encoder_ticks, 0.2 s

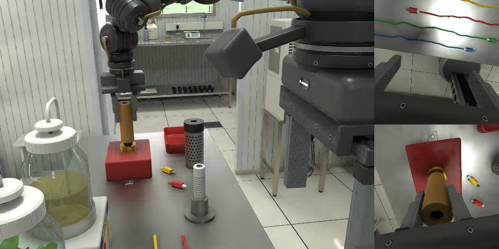R joints 103 13 -131 56 -64 31 -144, 671 -256 1035, 0 0 -100, -99 -17 0, 36. L joints -35 130 33 119 -66 23 147, 435 414 1160, 0 0 -100, 0 -100 0, 110. Torso joints 835. Base. Camera 559 657 1323, -6 -94 -33, -100 7 -2
3217,2194,556,2683,1325,2404,412,36,1649,3528,2422,3402,1302,2311,3723,110,835,0,0,2048

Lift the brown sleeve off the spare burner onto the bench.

3269,2190,550,2688,1290,2442,399,32,1651,3527,2421,3403,1301,2310,3722,110,835,0,0,2048
